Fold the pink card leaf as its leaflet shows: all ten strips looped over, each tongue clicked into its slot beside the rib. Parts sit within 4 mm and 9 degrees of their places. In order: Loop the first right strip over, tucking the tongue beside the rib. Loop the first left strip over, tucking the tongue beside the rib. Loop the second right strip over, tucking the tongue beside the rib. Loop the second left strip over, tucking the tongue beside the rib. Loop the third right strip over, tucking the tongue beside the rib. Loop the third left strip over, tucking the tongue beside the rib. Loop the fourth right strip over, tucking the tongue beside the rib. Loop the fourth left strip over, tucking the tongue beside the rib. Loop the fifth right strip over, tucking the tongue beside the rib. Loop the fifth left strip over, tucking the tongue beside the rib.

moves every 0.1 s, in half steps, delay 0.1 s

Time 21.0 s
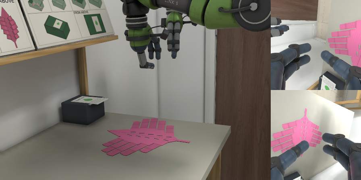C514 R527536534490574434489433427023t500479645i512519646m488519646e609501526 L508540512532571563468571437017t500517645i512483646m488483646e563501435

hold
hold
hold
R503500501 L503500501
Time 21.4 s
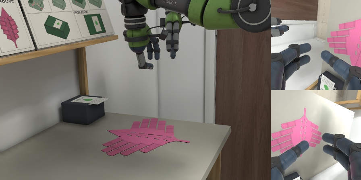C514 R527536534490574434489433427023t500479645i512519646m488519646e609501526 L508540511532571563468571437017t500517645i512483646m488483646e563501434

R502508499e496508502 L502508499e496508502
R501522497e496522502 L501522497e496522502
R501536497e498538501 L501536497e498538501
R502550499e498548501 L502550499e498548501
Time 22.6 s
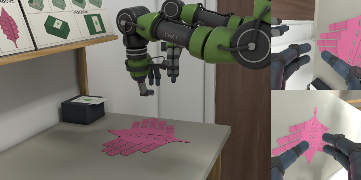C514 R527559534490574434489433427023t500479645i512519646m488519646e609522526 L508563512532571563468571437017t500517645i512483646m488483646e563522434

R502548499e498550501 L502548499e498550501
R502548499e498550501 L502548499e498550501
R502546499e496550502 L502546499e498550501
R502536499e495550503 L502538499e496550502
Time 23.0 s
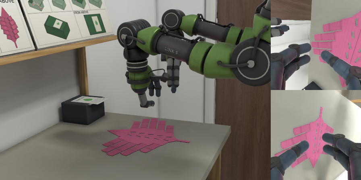C514 R527568534490574434489433427023t500479645i512519646m488519646e609531526 L508571512532571563468571437017t500517645i512483646m488483646e563531434

R502522499e495536503 L502522499e496536502
hold
hold
hold
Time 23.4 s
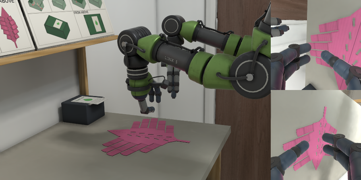C514 R527571534490574434489433427023t500479645i512519646m488519646e609536526 L508574512532571563468571437017t500517645i512483646m488483646e563536435

hold
R502498499e496504502 Le496504502
Re495514503 Le495514503
Re493522503 Le495522504
R502500499e493524503 Le494526505
R501500497e493520503
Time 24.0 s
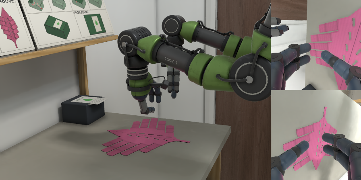C514 R527571534490574434489433427023t500479645i512519646m488519646e608539527 L508574512532571563468571437017t500517645i512483646m488483646e563539435

hold
hold
hold
R501508497 L499510494
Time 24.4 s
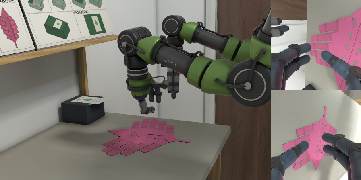C514 R527571534490574434489433427023t500479645i512519646m488519646e608540527 L508574512532571563468571437017t500517645i512483646m488483646e562540435

R497520495 L497522488
R495536489 L493540481500498500500
R490548485500498500500 L491554478
R491556482 L491564476
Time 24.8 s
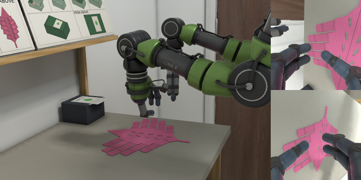C514 R526575533490574434489433427023t500479645i512519646m488519646e608541526 L507579510531571563469571437017t500517645i512483646m488483646e563541434

R490558485500498500500 L491566478500498500500
R493558486 L495554485
R494558487 L497542490
R496550491 L500536496
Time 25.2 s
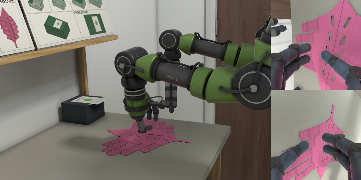C514 R524585530491574433490433427023t500479645i512519646m488519646e608541525 L505589506531570564469571437017t500517645i512483646m488483646e564541432

R497536495501498502500 L501536497
R501520497 L502526499
L502514499500498500500
L503508501t500506502
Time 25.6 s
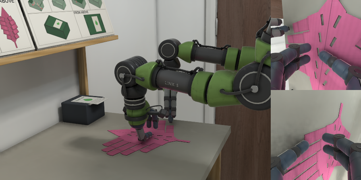C514 R523591529492574433491433426023t500479645i512519646m488519646e608541525 L505594506531571564469571437012t500512643i512483646m488483646e564541432

Lt500508503
Lt500509504
Lt500511504
Lt500512504
R500500500 Lt500513504
R498500501 Lt500515505
Lt500516505
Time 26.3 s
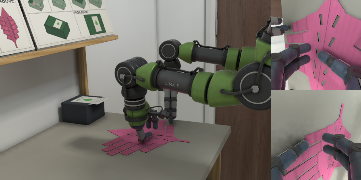C514 R523591529491574433491433426023t500479645i512519646m488519646e608541525 L505594506530570564470571436012t500512643i512483646m488483646e564541432

Lt500517505
Lt500517505
Lt500518505
Lt500519505
R499502498 Lt500520504
R499510494 L505510502
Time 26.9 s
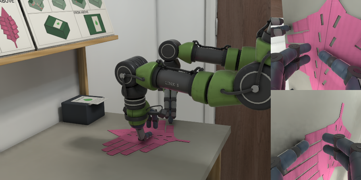C514 R523592529491574433491433426023t500479645i512519646m488519646e608541525 L505594506530570564470571436013t500514644i512483646m488483646e564541432

R499512489 Lt500521504
R499506489 L505510502t500521505
R500500491 L506512504t500522505
R499498494 L508512503
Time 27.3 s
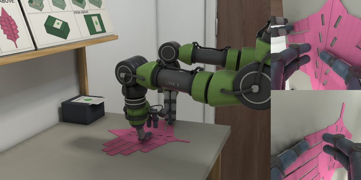C514 R523593528491574434491433426023t500479645i512519646m488519646e608541525 L505593506530571564470571436015t500515645i512483646m488483646e564541432

R500490496 L508512503t500522505
R500480496 Lt500522504
R500474496 Lt500522504
R500476496t500502500 Lt500522504
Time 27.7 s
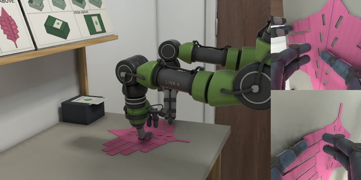C514 R523590527491574434491433426024t500478646i512519646m488519646e608541525 L505593507530571564469571436016t500517645i512483646m488483646e564541432

R499486494
R500494491t500502500 Lt500522504
R499498489t500502500
R500498491t500502500
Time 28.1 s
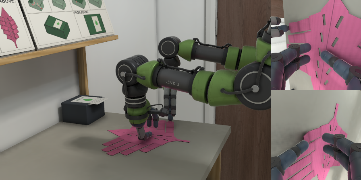C514 R523588526491574434491433426023t500479646i512519646m488519646e608541524 L505593507530571564469571436016t500517645i512483646m488483646e564541432

R499496498 Lt500523504
R501494511 Lt500523505
R502502519
R503522521t500499500
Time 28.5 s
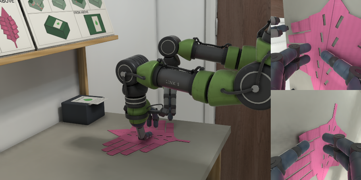C514 R523588527491574434491433426022t500481646i512519646m488519646e608541525 L505593507530571564469571436017t500517645i512483646m488483646e564541432

R502532514
hold
Rt500499500
Lt500523504
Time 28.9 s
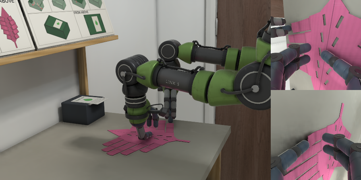C514 R523592529491574433491433426023t500479646i512519646m488519646e608541525 L505593507530571564469571436017t500517646i512483646m488483646e564541432

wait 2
R499504494
R498506487
R499500485
R499492489
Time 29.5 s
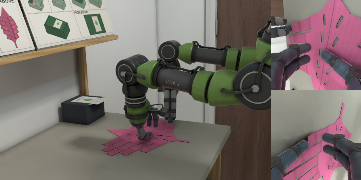C514 R523592528491574434491433426023t500479646i512519646m488519646e608541525 L505593507530571564469571436017t500517646i512483646m488483646e564541432

R499484489
R499480489
R499474485501502502500
R500470482500506504500t500501499 Lt500524504
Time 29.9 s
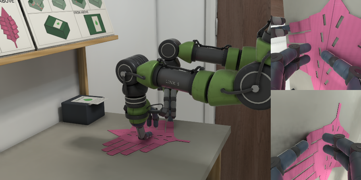C514 R523589526491574434491433426024t500478646i512519646m488519646e608541524 L505593507530571564469571436017t500517646i512483646m488483646e564541432

R499466480497508508500
R500464478496510511500t500501500
R499464474494508510500
R498466468493506508500 L505516502
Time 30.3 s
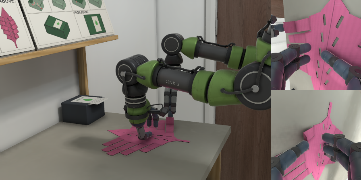C514 R522583523484573434491432427023t500479645i512519646m488519646e612542523 L505593507530571564469571436017t500517646i512483646m488483646e564541432

R495470462490502503500 L506514504
R494474461487498500500
R495480462484496499500
R495488467484496499500 L505512502
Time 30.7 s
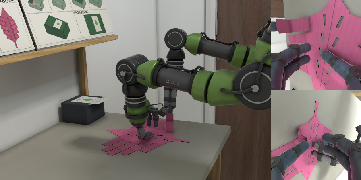C514 R522578516482569430491428432023t500480645i512519646m488519646e612542522 L505593507530571564470571436018t500518646i512483646m488483646e564541432

R498502477484496499500
R499516489486496498500 L505512502
R497526495489496496500t500499500 L505510502t500522503
R494530492492496497500 Lt500521503
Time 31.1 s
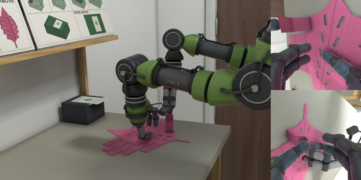C514 R521579512485562423492422438023t500480645i512519646m488519646e610542523 L505592507530571564470571436019t500519646i512483646m488483646e564541432

R489530487 L505510502
R490528485500498500500 Lt500519503
R493518486513500500500 Lt500518503
R498510486527502500500
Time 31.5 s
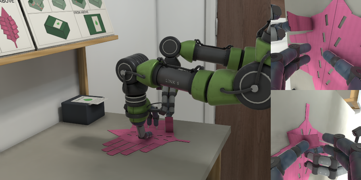C514 R519584510487561422492421440023t500479645i512519646m488519646e609541522 L505592507530571564470571436020t500521646i512483646m488483646e564541432

R498502487538504500500 Lt500517503
R499500489541504498500 Lt500516503
R499498489541504498500 Lt500515503
R501500488539504499500
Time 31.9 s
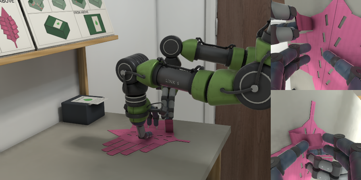C514 R519585508486576437490435424023t500479645i512519646m488519646e610542519 L505592507530571564470571436020t500521646i512483646m488483646e564541432

R502500490540504501500 Lt500514503
R502502490540502501500
R500502491542502500500 Lt500513503
R500504491542502500500
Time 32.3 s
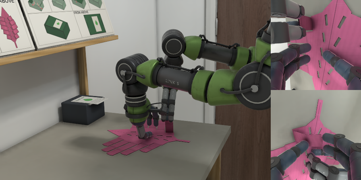C514 R519585507485588455489453412024t500479645i512520646m488519646e610542516 L505592507530571564470571436020t500520646i512483646m488483646e564541432

R500506491541502502500 Lt500512503
R501508493539502503500
R503514496527502505500 Lt500512503
R503522501512502507500 Lt500512503
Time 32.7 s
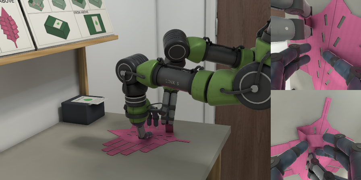C514 R519586506484596478488476404024t500479645i512520647m488519646e610542513 L505592507530571564470571436019t500520646i512483646m488483646e564541432

R504526509494502512500 Lt500511503
R505528511485502514500t500501500
R503522510489502510500i500497499
R502516504500502504500i500499500
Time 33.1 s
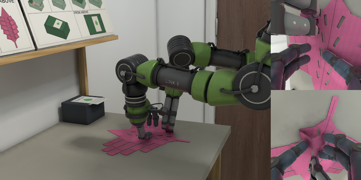C514 R519591507478595479488476404024t500479645i512521647m488519646e615543514 L505592507530571564470571436019t500519646i512483646m488483646e564541432

R500508500 Lt500510502
hold
hold
Rt500499500
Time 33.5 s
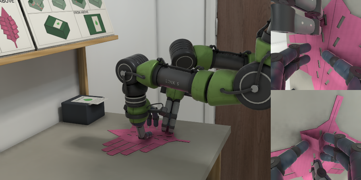C514 R519593508477595480487477403023t500479645i512521647m488519646e615543513 L505593507530571564470571436018t500519646i512483646m488483646e564541432

Lt500510503
hold
hold
Lt500509502
R501502502
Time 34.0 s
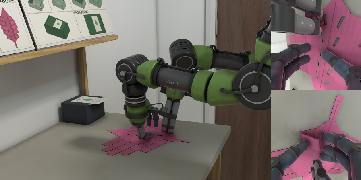C514 R519592508477595480487477403024t500479645i512521647m488519646e615543513 L505593507530571564470571436018t500519646i512483646m488483646e564541432

hold
hold
R503500501 Lt500509503
hold
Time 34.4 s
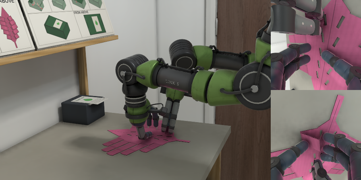C514 R519593508477595480487477403024t500479645i512521647m488519646e615543513 L505593507530571564470571436018t500518646i512483646m488483646e564541432

Lt500508503
R502502499506500499500
R502506495515498499500
R501508493521498499500
R502506495521500497500t500501500
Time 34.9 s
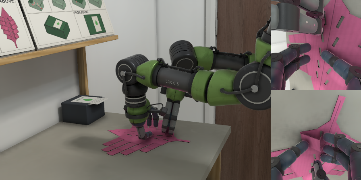C514 R519593507477597487488484402024t500479645i512521647m488519646e615543513 L505593507530571564470571436017t500518646i512483646m488483646e564541432

R503506501513500498500
R503504505502500499500
R503504507496500500500 Lt500509502
R502502504
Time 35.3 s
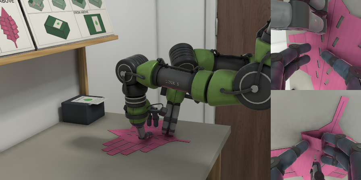C514 R519594507478597491488488401024t500479645i512521647m488520646e614543512 L505593507530571564470571436017t500518646i512483646m488483646e564541432

R502502499496500500500i500498499
R501502497492500502500i500497499
R501502497489500501500
R502504499
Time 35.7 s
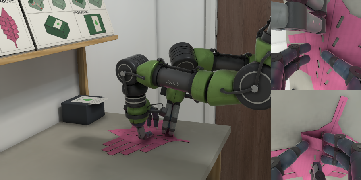C514 R519594507478597488488485402025t500478645i512520646m488520647e614543512 L505593507530571564470571436018t500518646i512483646m488483646e564541432

R502504499494500501500 Lt500508502
Ri500499500
hold
hold
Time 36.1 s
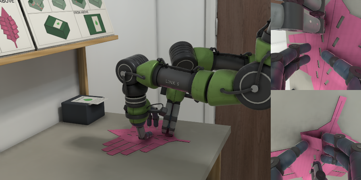C514 R519594507477596486488483402025t500478645i512520647m488520647e615543513 L505593507530571564470571436017t500518645i512483646m488483646e564541432

R501498497495500498500t500500501i500501500m500502500 L505504502
R499490498492500497500 L504498505
R500482500489500496500i500502500 L502482508
R499474503488502497500i500501500 L497464508
R501472502486506498500t500500499 L488458488500504500500t500504501
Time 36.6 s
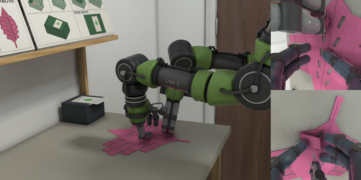C514 R519592507479596482487479403026t500478646i512521647m488522647e613543513 L505591508530571564470571436023t500523647i512483646m488483646e564541433

R499472503484508499500t500500499i500499500m500499500 L479464461498510501500t500497499i500499500m500499500
R495478503479508497500 L475480434496518502500t500494498
R487484502474510497500t500503500i500496500m500496500 L475490416496522502500t500495498i500498500m500498500
R470494501470512497500t500508498i500495499m500495499 L480500408497526504500i500499500m500499500
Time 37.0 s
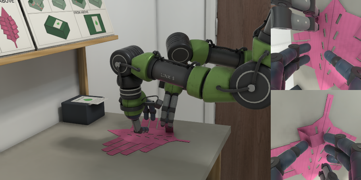C514 R518588507479594472482469407025t500478645i512521647m488521647e611542514 L502586501534572561465570437021t500521646i512483646m488483646e562541431

R454500498468512498500t500503500i500497500m500497500 L484506403497526504500t500500499i500498500m500498500
R442506490466512499500t500508497i500493498m500493498 L490512410496524502500t500501500i500499500m500499500
R437508484467512500500t500517492i500485494m500485494 L494514419496522502500i500499500m500499500
R446518484465514501500t500503499i500498499m500498499 L496516437496520502500i500499500m500499500
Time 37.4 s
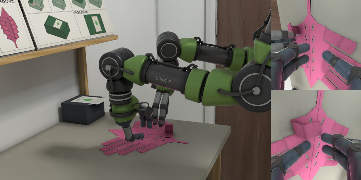C514 R511588507478588458476454415015t500484644i512516646m488516646e605540516 L499587486541573555456569442022t500520645i512481646m488481646e562541428

R462528485466514503500t500493503i500505502m500505502 L499518456496516502500
R487538500464512504500t500489505m500508504 L499518476498510501500
R503538512467510505500 L501516488
R511528514478508504500i500502501
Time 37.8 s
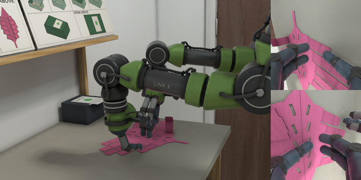C514 R503592504473577443471437428013t500485644i512515646m488515646e600538518 L498590477546574549450567446023t500520645i512480646m488480646e562541427

Rt500498501
Rt500494502 L502502499
R504506500500500500500t500492503
Rt500490504
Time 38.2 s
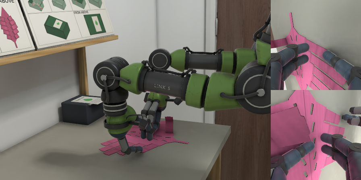C514 R504594505470571436470429436010t500489643i512516647m488516647e601539520 L498592476546574549450567446023t500520645i512480646m488480646e562541427

Rt500489504
Rt500487504
R504506500t500486504 L501498502
Rt500485504 L499498503
Rt500484505
Rt500483505
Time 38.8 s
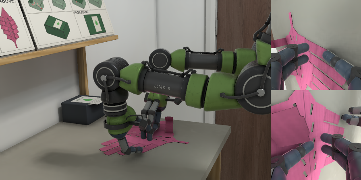C514 R504594505470570436470429436011t500488644i512516647m488516647e601539520 L498592476546574549450567446023t500520645i512480646m488480646e561541427

Rt500482505
Rt500481505
Rt500480504
R505506502t500479504
R505498502
R504484500t500479504
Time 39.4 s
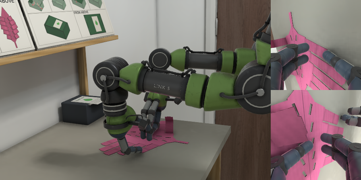C514 R504594505469570436470429436014t500485644i512516647m488516647e601539520 L498592476546574549450567446023t500520645i512480646m488480646e561541427

R504468498t500480504
R505458496502498499500t500483503m500501500 L502494504
R505456497502494499500t500490502 L504486509500498500500
R513454505502490499500t500504499i500502500m500502500 L508478525500492500500t500498500i500502500m500502500
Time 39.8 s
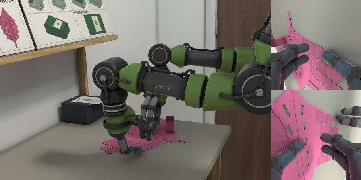C514 R504589505470571436470429436032t500468648i512516647m488516647e602539520 L498591477546574549450567446023t500520645i512480646m488480646e561541427

R528450516502484499500t500513497 L513476545502488499500t500493497i500506498m500506498
R542448527504480498500i500503500m500502500 L516480561504484498500t500496499i500503499m500503499
R552454535504478498500t500508498m500502500 L517486572504484498500t500490497i500508498m500508498
R558468538504478498500 L519492575504484498500t500500501i500500501m500500501
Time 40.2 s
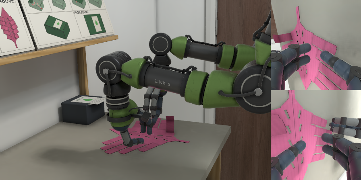C514 R509580508477572435476431432025t500477646i512519647m488519647e603539521 L499588485543573553454568443014t500516644i512484645m488484645e562541429

R562482541504478498500 L519498575504484498500t500493498i500506499m500506499
R558498537504480498500 L519506575504482498500t500505502i500497501m500497501
R544512527504484498500 L518512574504482498500t500505502i500497501m500497501
R526516516502490499500 L517518563504484498500
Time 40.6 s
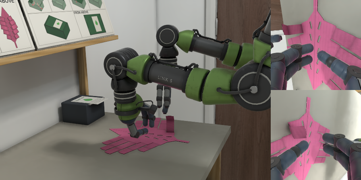C514 R519577514486574434484432428024t500479646i512520647m488520647e608541522 L502588498538572559461570440010t500513644i512487645m488487645e562541432

L513522545502488499500
L508526525502492499500
L503532512
L502530504
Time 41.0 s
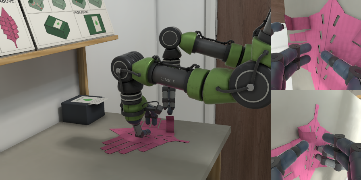C514 R521579516488574434486433427024t500479646i512520647m488520647e609541522 L504592506534571562466571438016t500517645i512484646m488484646e562541433

hold
R502500499 Lt500504501
Lt500507502
Lt500509503
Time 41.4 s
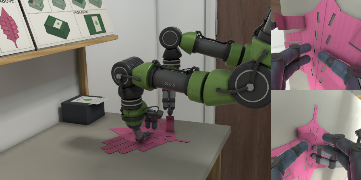C514 R521579516488574434486433427024t500479646i512520647m488520647e609541522 L504594506534571562466571438010t500511643i512484646m488484646e562541433

Lt500510504
R502504499 Lt500512504
R503514496 Lt500513504
R501518488496502502500 Lt500514504
R496512473488502503500 Lt500515504
